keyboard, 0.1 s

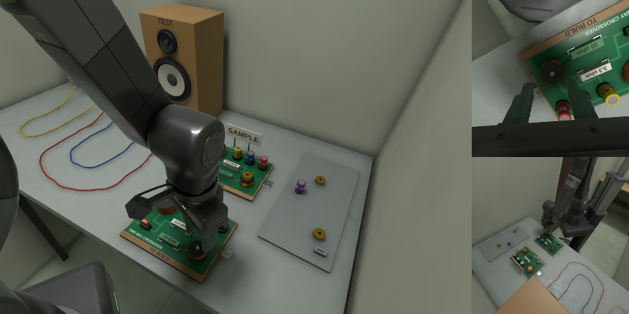R -48 433 269, 1 100 0, -65 0 76, 43. Base. Camera 1310, 3 66 75, 100 -5 0

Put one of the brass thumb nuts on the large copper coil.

> d21 r7 w4
